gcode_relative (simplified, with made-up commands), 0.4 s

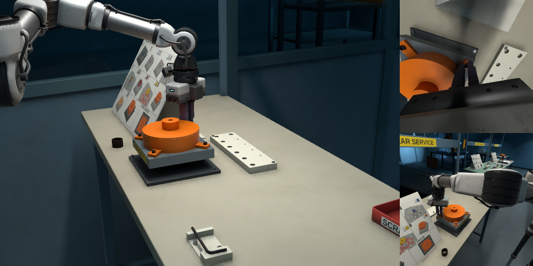R 701 209 85, 0 0 -100, 88 48 0, 8. Base. Camera 263 -946 490, 36 87 -33, 92 -39 -3

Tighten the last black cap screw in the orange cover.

G91 G1 X0.3 Y-0.6 Z0.0 A0.1 B-0.2 C-38.5 S0.3
